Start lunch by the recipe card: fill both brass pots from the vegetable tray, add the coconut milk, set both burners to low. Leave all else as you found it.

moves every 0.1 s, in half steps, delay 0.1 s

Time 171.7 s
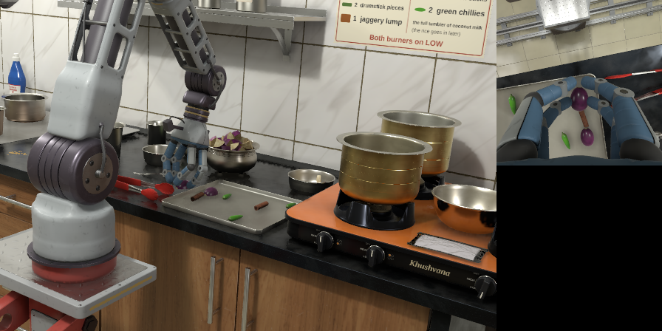C515 R466610603480596478426500567005t518489645i518511644m482519646r482480646e443483560

hold
hold
R506480501502498496500
R519456503504494493500
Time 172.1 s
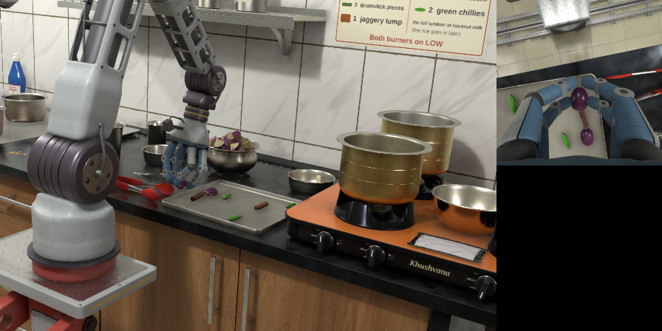C515 R466608603481596478425500567005t518489645i518511644m482519646r482480646e442482559

R542436506505488489500
R565428508505484489500
R580426509506484488500
R588432511507484486500
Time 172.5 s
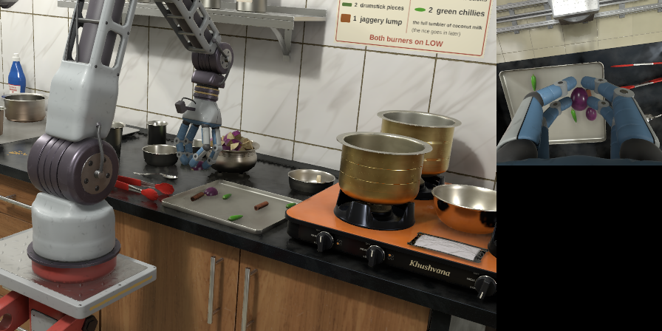C515 R479594605491598481419503559005t518489645i518511644m482519646r482480646e440480551

R590436512507484486500
R593440511507484486500
R595444512508482484500
R597446513508482484500
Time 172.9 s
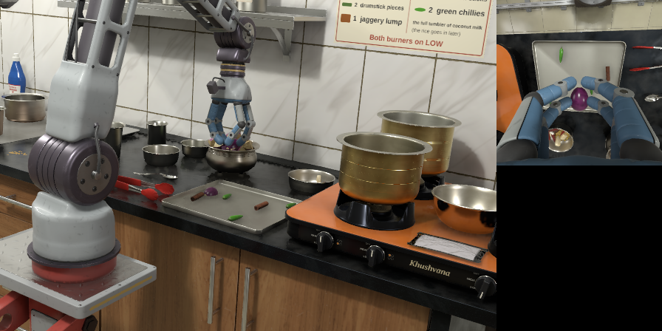C515 R499581607503599487413509549005t518489645i518511644m482519646r482480646e442480549

R598448514507484486500
R599450512507484486500
R601454513507484486500
R601456513508484484500
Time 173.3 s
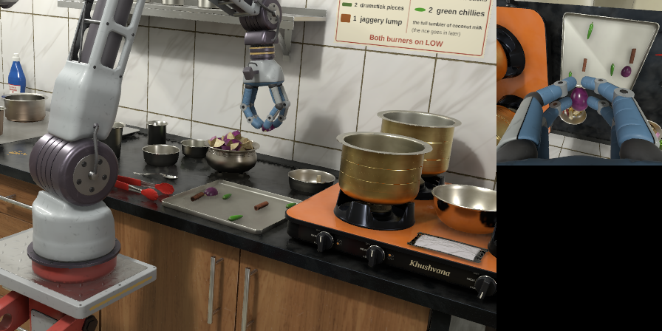C515 R520570610514599494409515539005t518489645i518511644m482519646r482480646e447481551

R603458514508484484500
R604458512508482484500
R605464513507484486500
R605466513507484486500
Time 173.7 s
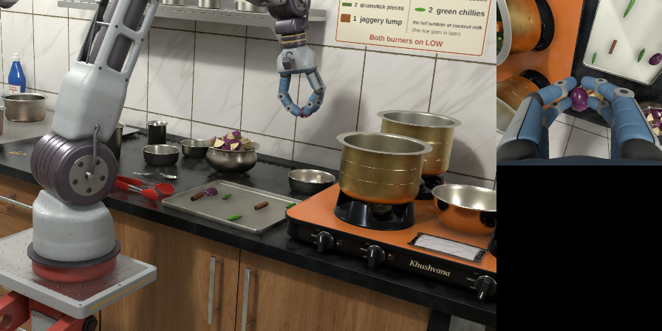C515 R543562613524597501407523529005t518489645i518511644m482519646r482480646e455484553

R605470513508484484500
R605472513508484484500
R607476514508484484500
R610482513508482484500
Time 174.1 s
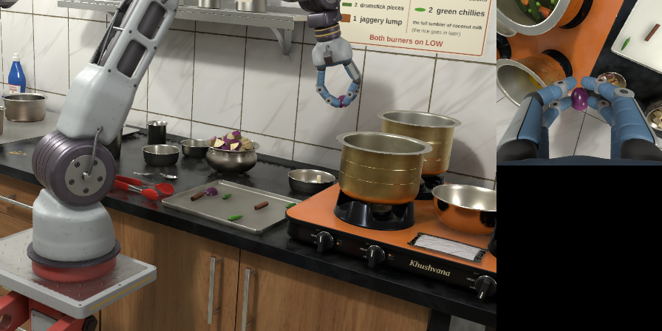C515 R566556616533594510407531519005t518489645i518511644m482519646r482480646e467490557

R610486513508482484500
R612494514507484486500
R612504514508488488500
R609516515506492492500
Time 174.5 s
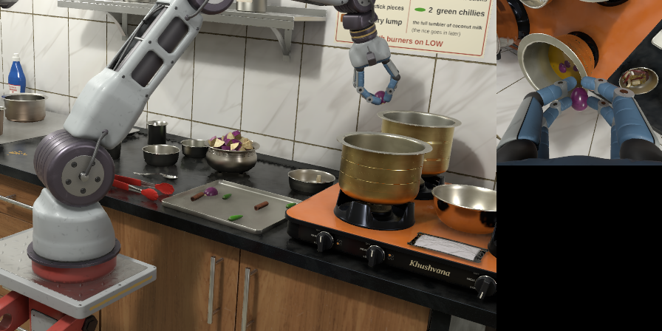C515 R590554619540590519408539510005t518489645i518511644m482519646r482480646e482500560

R605532515503496495500
R598550514
R580572511
R556586508
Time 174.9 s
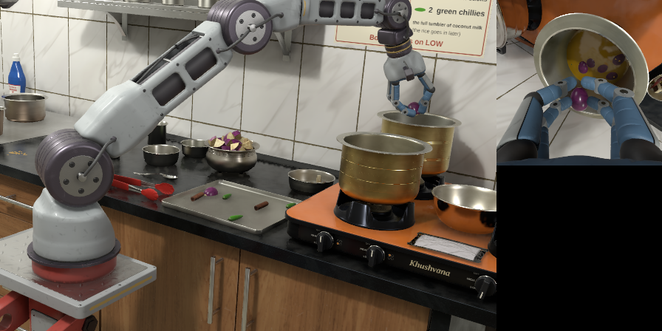C515 R610564621541589521409540509005t518489645i518511644m482519646r482480646e500519566

R531578505
R515560501501500498500
R504532502
R500512500
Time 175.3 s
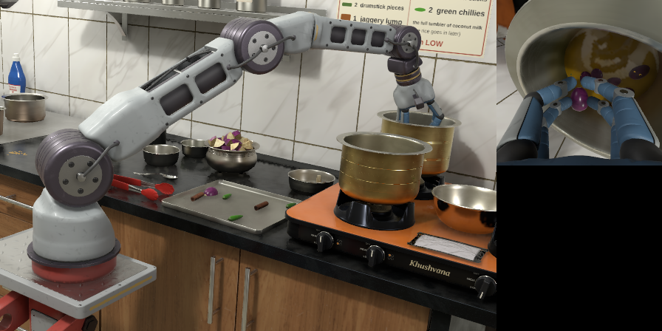C515 R614577622541589521409541509005t518489645i518511644m482519646r482480646e504524567

R498500499
hold
hold
hold
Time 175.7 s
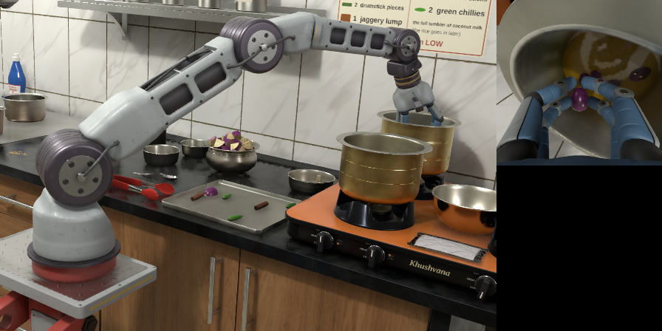C515 R614577622542588521409541509005t518489645i518511644m482519646r482480646e503524567

hold
R500498500t500499500i500501500m500493498r500507498
R500496500t500495501i500506501m500498499r500502499
R500496500t500487502i500514502m500505500r500495500
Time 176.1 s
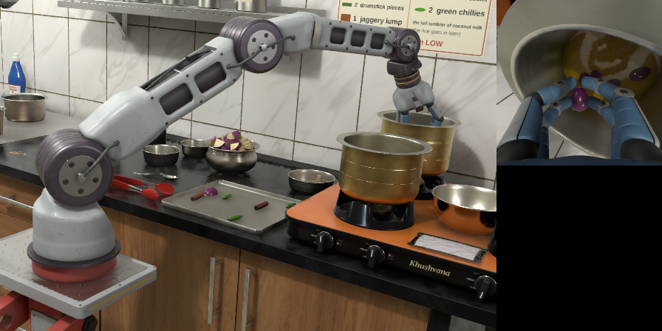C515 R614577622542588521409541509008t518488645i518512644m482520646r482480646e503524567

R500496500t500483502i500517503m500510501r500491501
R500496500i500514502m500510501r500490501
R500492500m500507500r500494500
R492478503m500503500r500497500
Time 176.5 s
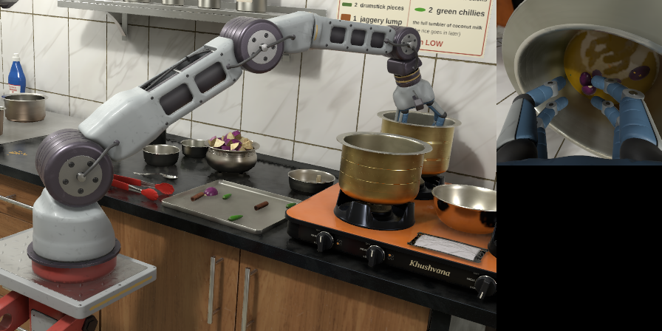C515 R614576622542588521409541509041t518471647i518528647m482529647r482471647e503524567

R482458504
R468434506
R453420505498504504500
R435420505498508508500
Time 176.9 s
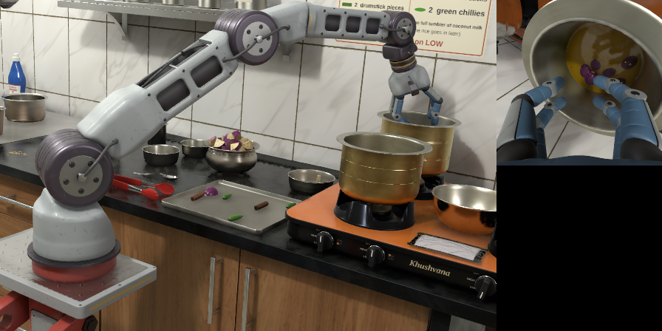C515 R608563623541589520409540510043t518471647i518530647m482530647r482470647e498517566

R422432503498512513500t500502500i500498500m500498500r500502500
R409452499497516514500t500506500i500495500m500495500r500505500
R401474497497516514500t500509500i500491500m500491500r500508500
R396496492497516514500t500505500i500495500m500494500r500505500
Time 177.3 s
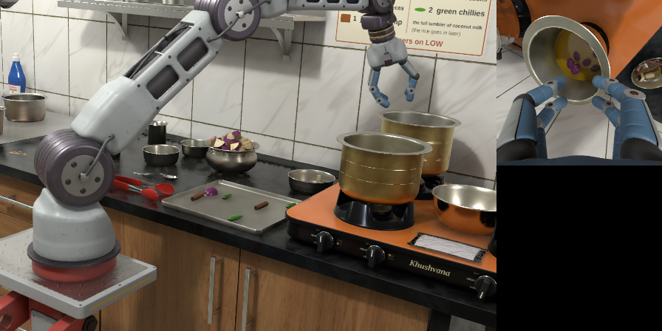C515 R589553623535592515407532519033t518476647i518525647m482526647r482474647e486505565

R397516490496516516500t500505500i500495500m500495500r500505500
R400534490496514516500t500503500i500496500m500495500r500505500
R403544487496514516500t500504499i500495499m500495499r500505499
R409552485496516516500t500501500i500499500m500499500r500501500
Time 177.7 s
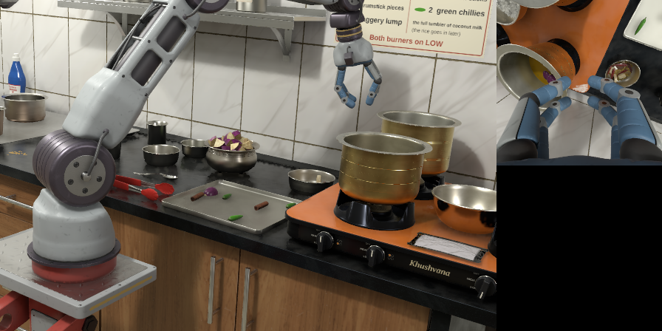C515 R567559621527596510407523529022t518481647i518520646m482519646r482480646e473494561

R413558485497516514500t500501500i500499500m500499500r500501500
R416564484497514514500t500499500
R419566483496514516500
R423570483496516516500
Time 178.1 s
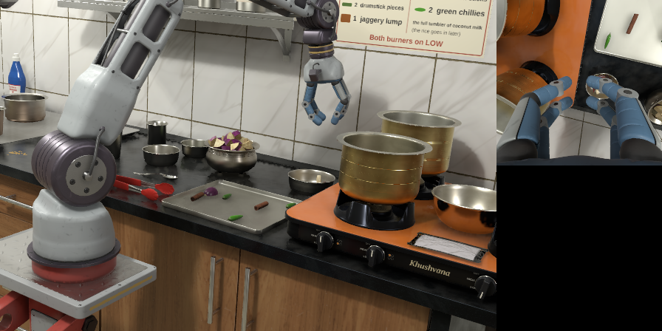C515 R549572617517598505409514539021t518481646i518519646m482519646r482481646e464489558

R426572483497516514500
R429576482497514514500
R430580483496514516500
R434580480497516514500
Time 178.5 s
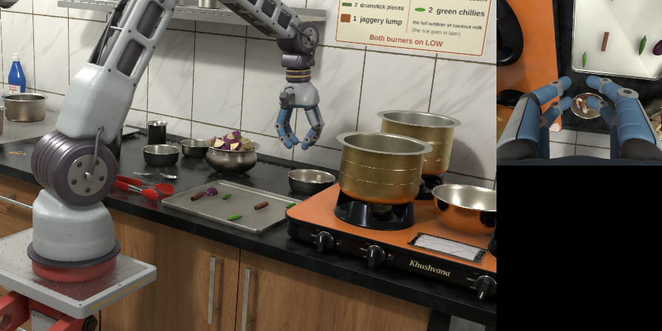C515 R533588614508600502413506548021t518481646i518519646m482518646r482481646e461487558

R437582479497516514500
R439582478499510511500
R444582478499504506500
R455566482
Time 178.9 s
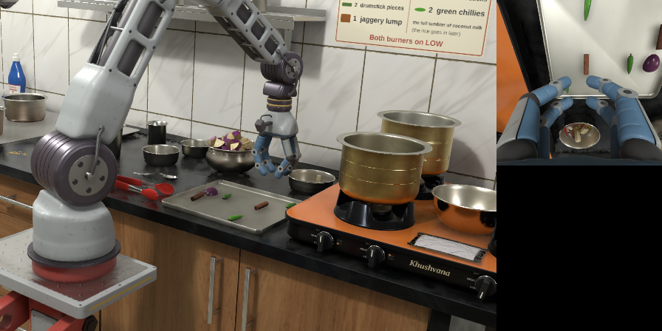C515 R520606609501600500417500555021t518481646i518519646m482518646r482481646e461488559

R471548487
R486524493
hold
hold
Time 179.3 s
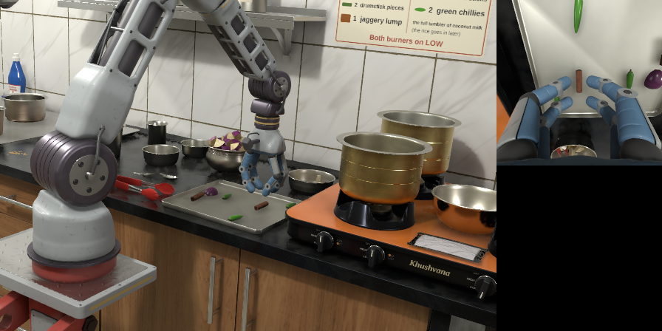C515 R516612607500600500417500555021t518481646i518519646m482518646r482481646e461488560

hold
hold
R500502500500502500500
R502514501
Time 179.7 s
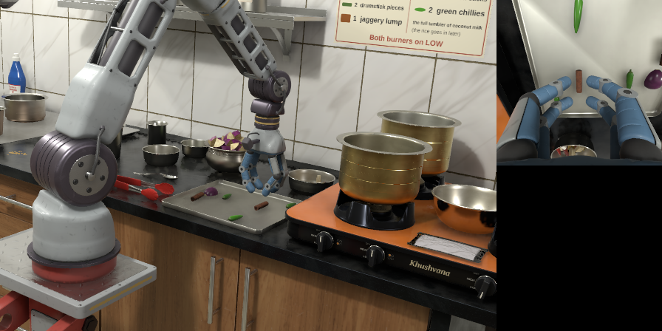C515 R516612607500600500417500556021t518481646i518519646m482518646r482481646e461488560

R502526501
R502536501
R502536501500502500500
R502532501
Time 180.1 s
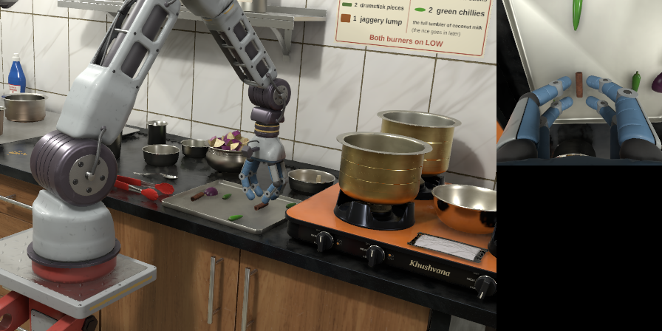C515 R516619608500600500417500556021t518481646i518519646m482518646r482481646e465491563

R502522501t500501500i500499500m500499500r500501500
R500514500t500504500i500495500m500495500r500504500
R500510500
Rt500504500r500504500
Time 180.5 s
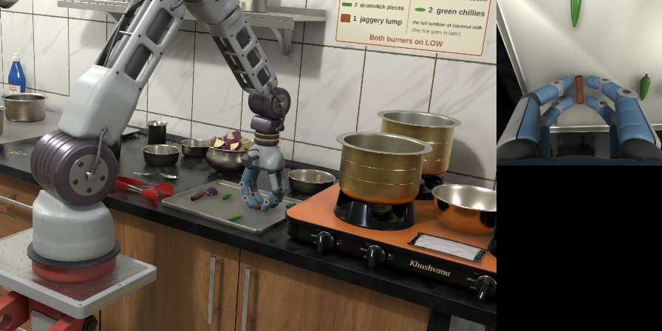C515 R516622608500600500418500557015t518484646i518516646m482515646r482484646e466492564

Rt500504500i500496500m500496500r500504500
Rt500504500i500496500m500496500r500504500
R498506499t500504500i500496500m500496500r500504500
Rt500504500i500499500m500501500r500502500
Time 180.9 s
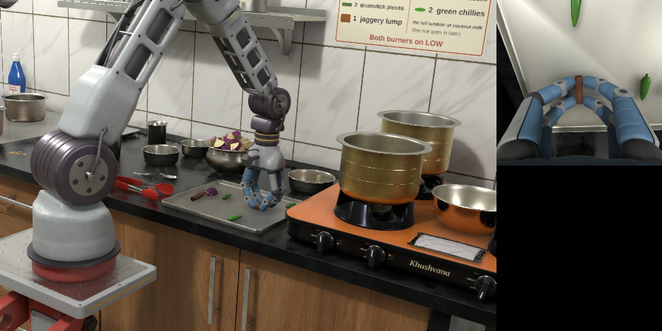C515 R516622608500600500418500557009t518488647i518513646m482512647r482487647e466492564

Rt500502499i500496499m500496499r500504499
R498506499t500505497i500491496m500491496r500509496
R498504499t500508496i500487494m500486494r500513494
R498494499i500488495
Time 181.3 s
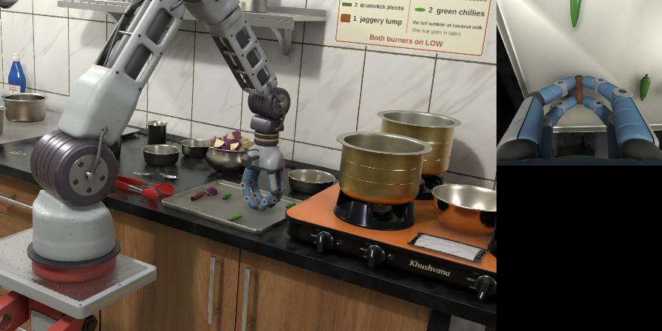C515 R516622608500600500418500557006t518489646i518511646m482511646r482489646e466492564

R500480500m500488495r500511495
R500462500
R500454500
R502456501
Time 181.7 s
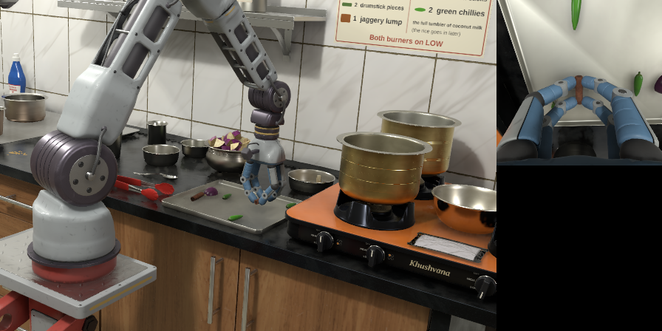C515 R516616608500600500418500557006t518489646i518511646m482511646r482489646e463489561

R502468501
R500482500
hold
hold
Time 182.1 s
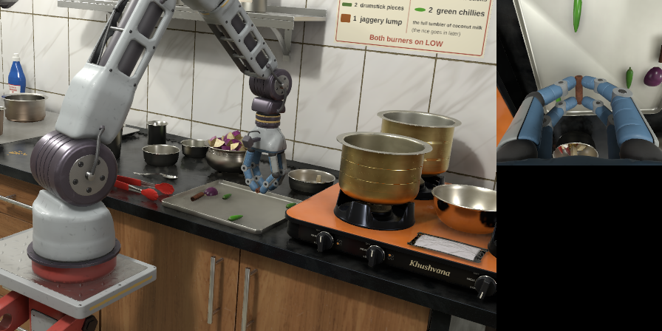C515 R516611608500600500418500557006t518489646i518511646m482511646r482489646e461488560

hold
hold
hold
hold
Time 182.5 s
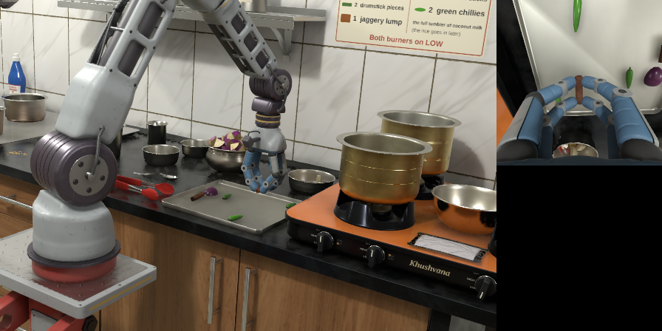C515 R516611608500600500418500557006t518489646i518511646m482511646r482489646e461488560

R507480495499500502500
R514454489496498503500
R528426480496498503500
R538412474494498504500
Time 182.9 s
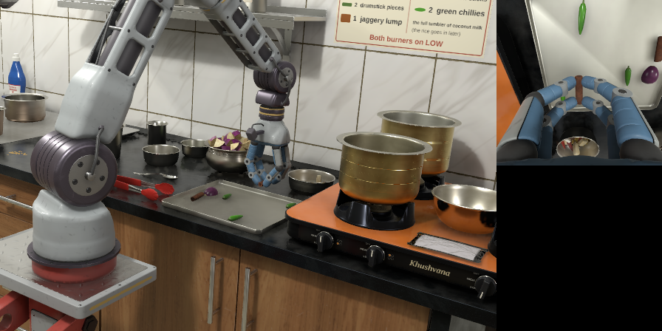C515 R519603606499600498417500556006t518489646i518511646m482511646r482489646e460486557

R547404465493500505500
R552406464493500505500
R557410459492498503500
R559414458492498503500
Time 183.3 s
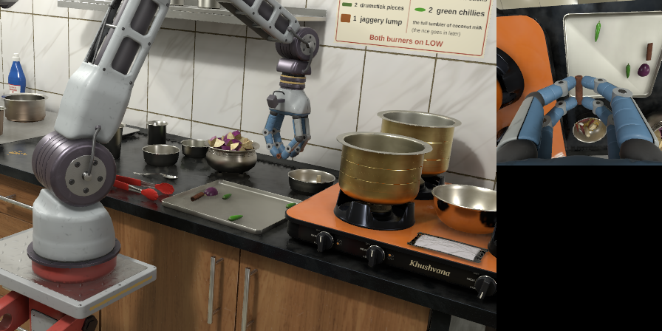C515 R530582598496600494417500555006t518489646i518511646m482511646r482489646e460485552

R563418456493498505500
R567424451493500505500
R574434448491500504500
R578442443491498504500
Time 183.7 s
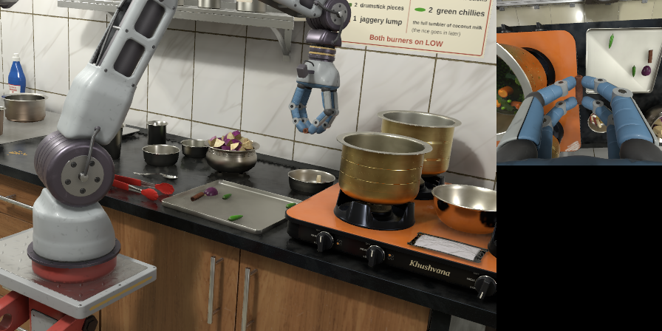C515 R544566587492599489416500555006t518489646i518511646m482511646r482489646e466488550

R584458441491498504500
R588474437494498504500
R590506438494498504500
R584536440495500502500
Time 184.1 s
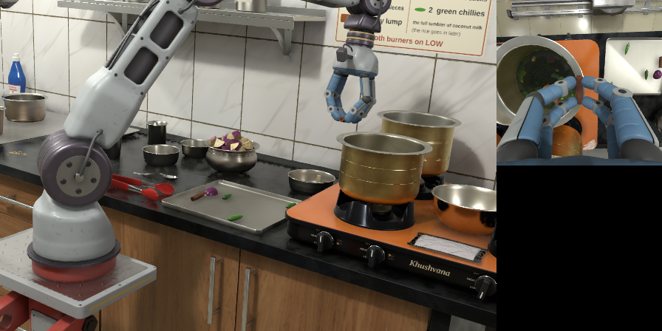C515 R562560574489598484416499554006t518489646i518511646m482511646r482489646e481495549

R570566450496500500500
R554580460
R537576476
R523558485
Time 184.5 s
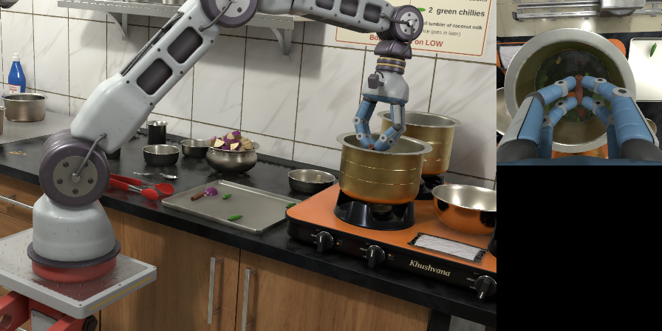C515 R574575565488598482416500554006t518489646i518511646m482511646r482489646e491503548

R510530494
R503512499500500500500
R500500500
R500500500
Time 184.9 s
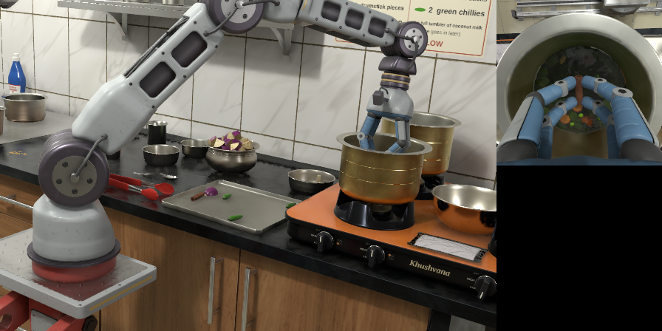C515 R575579564488598482416500554006t518489646i518511646m482511646r482489646e493504548

hold
hold
hold
R500498500t500504498i500493497m500493497r500507497
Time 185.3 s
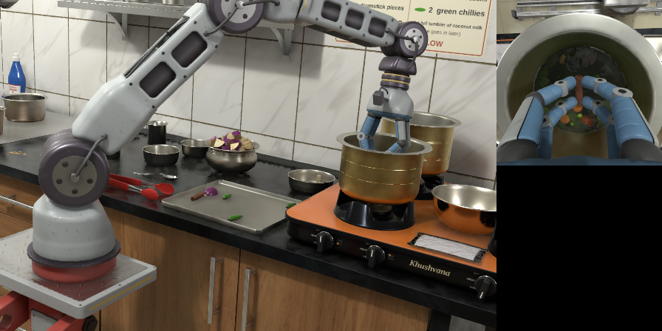C515 R575579564489598482416500554006t518489646i518511646m482511646r482489646e493504548

R500496500t500501500i500499500m500499500r500501500
R500494500t500499500i500501500m500501500r500499500
hold
R500496500t500499500i500501500m500501500r500499500
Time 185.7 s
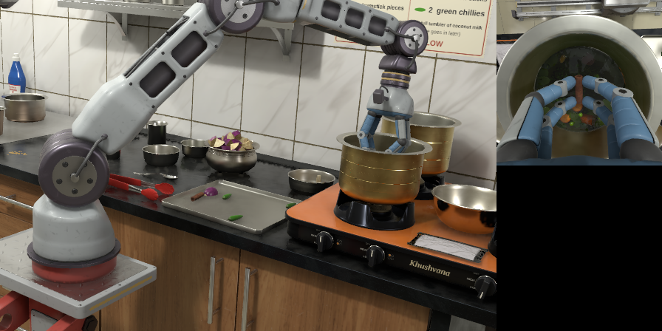C515 R575578564489598482416500554009t518487646i518513646m482513646r482487646e492504548

R500492500t500499500
R497474501t500496500i500504500m500504500r500496500
R491454504t500492500i500508500m500508500r500492500
R473434513m500508500
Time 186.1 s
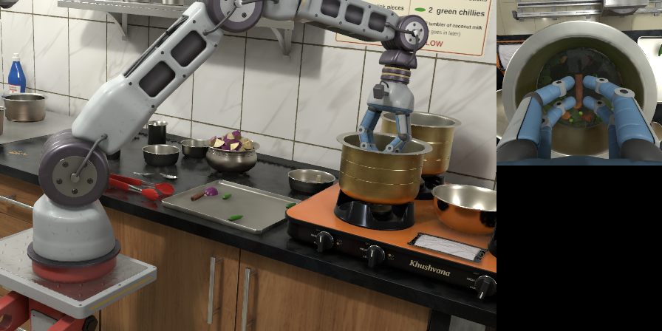C515 R574573564489598482416500554017t518483646i518516646m482516646r482484646e491503548

R454424524501498498500t500499500i500502500m500502500r500498500
R430436536504498497500
R412460545505498498500
R403484550505496498500
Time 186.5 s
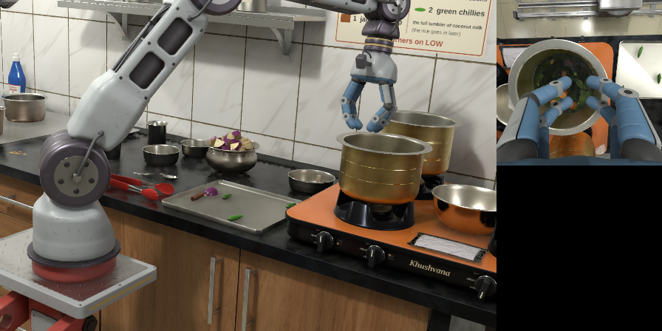C515 R561560572491598484415500553020t518482646i518518646m482518646r482481646e478493548

R402500551505496498500t500500501i500500501
R402514551505496498500
R402522551505496498500
R403528550505496498500
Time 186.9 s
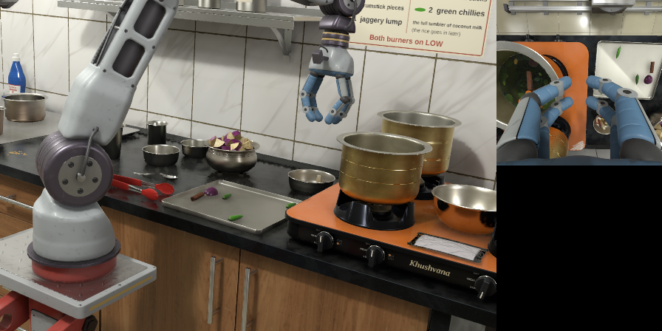C515 R540562583493599487413500550020t518482647i518519647m482518646r482482646e462485547

R406534549505498498500
R408538550507498499500
R408542550507496499500
R409546546505496498500
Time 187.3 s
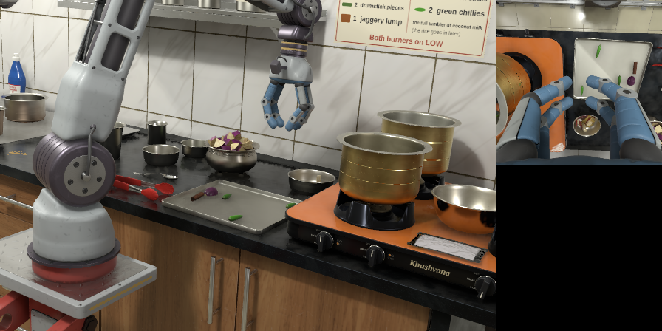C515 R520570594495600491412500548020t518482647i518519647m482518646r482482646e450481546

R412550545505496498500
R414554546507496499500
R414556546507496499500
R415560544505496498500
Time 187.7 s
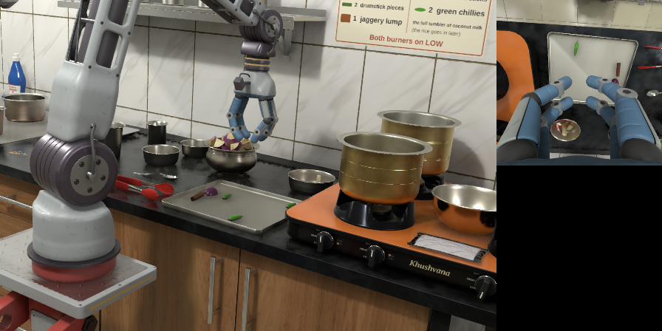C515 R502582604497600495411500545020t518482647i518519647m482518646r482482646e443479546

R418562542506496496500
R421566541508496497500
R426572539
R433578535504498500500
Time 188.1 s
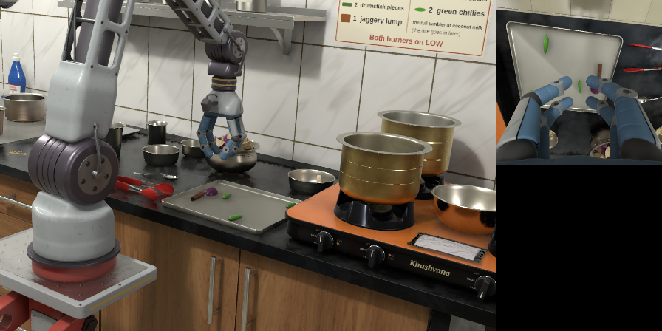C515 R485596613500600498410500543020t518482647i518519647m482518646r482482646e440480550

R442582531
R460570522
R478556512
R492530503
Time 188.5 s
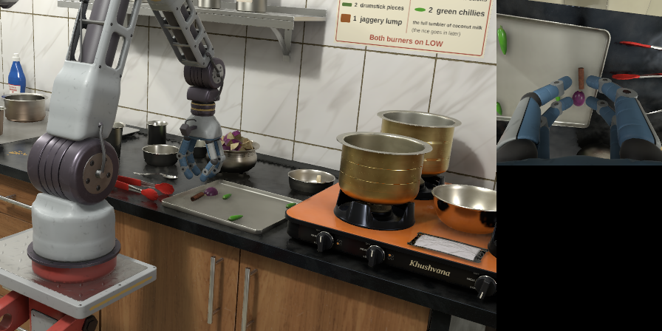C515 R476611617500600499410500543020t518482647i518519647m482518646r482482646e442482559

hold
hold
R500500500
hold
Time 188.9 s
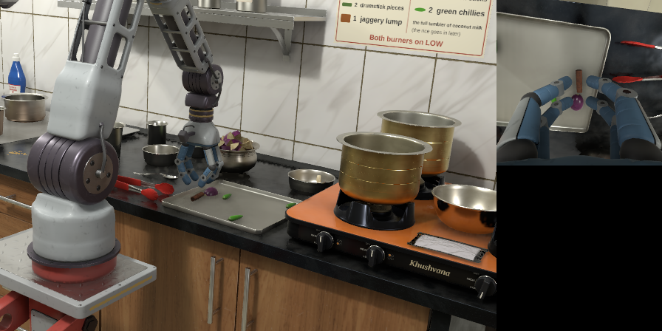C515 R476612617500600500410500543020t518482647i518519647m482518646r482482646e442483560

hold
R500512500
R501526503
R501536503
